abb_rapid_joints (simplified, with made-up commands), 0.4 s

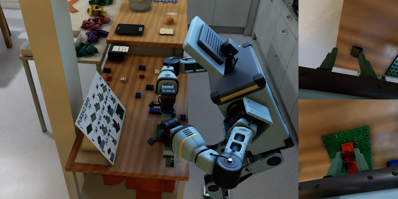R joints 118 -2 -86 92 85 -95 94, 418 94 50, 1 -1 -100, -1 -100 1, 30. L joints 147 73 -114 128 95 -86 53, 398 335 71, 0 0 -100, 0 -100 0, 52. Torso joints 328. Base. Camera 426 1264 1164, 6 -78 -62, -100 -8 1
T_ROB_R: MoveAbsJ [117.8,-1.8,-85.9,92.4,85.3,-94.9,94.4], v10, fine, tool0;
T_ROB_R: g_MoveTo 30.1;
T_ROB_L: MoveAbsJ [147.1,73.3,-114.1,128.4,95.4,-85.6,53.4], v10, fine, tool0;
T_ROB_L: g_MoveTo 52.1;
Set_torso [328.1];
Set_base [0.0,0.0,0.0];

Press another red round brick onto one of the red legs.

T_ROB_R: MoveAbsJ [117.8,-1.8,-85.8,92.4,85.4,-95.0,94.4], v10, fine, tool0;
T_ROB_R: g_MoveTo 49.1;
T_ROB_L: MoveAbsJ [147.1,73.4,-114.1,128.4,95.5,-85.7,53.4], v10, fine, tool0;
